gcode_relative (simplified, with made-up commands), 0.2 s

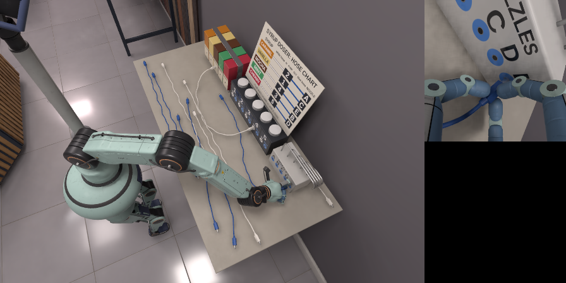R 677 -368 48, 79 3 -61, 35 -84 41, 12, tips 0 -15 132, 10 5 132, -13 8 133. Base. Camera 246 -564 1086, 20 45 -87, 91 -40 -1

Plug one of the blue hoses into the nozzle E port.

G91 G1 X1.6 Y0.9 Z3.7 A0.1 B-4.2 C0.0 S0.0
M100 (index) -4.9 -2.1 -4.9
M100 (middle) 1.0 1.0 0.9
